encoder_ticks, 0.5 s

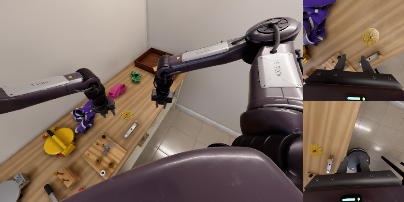R joints 109 42 -126 108 -63 6 3, 454 -205 177, 0 0 -100, -49 -87 0, 34. L joints 95 23 -114 85 -68 6 -32, 518 106 151, 0 0 -100, -8 -100 0, 46. Torso joints 882. Base. Head -20 53. Camera 128 -28 724, 56 -20 -80, -34 -94 0
3289,2521,609,3281,1328,2115,2086,34,3131,2307,746,3017,1276,2121,1687,46,882,0,0,2048,1825,2654

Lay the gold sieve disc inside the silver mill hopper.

3289,2519,610,3282,1327,2114,2089,34,3131,2311,746,3020,1278,2120,1686,46,882,13,-38,2025,1825,2654
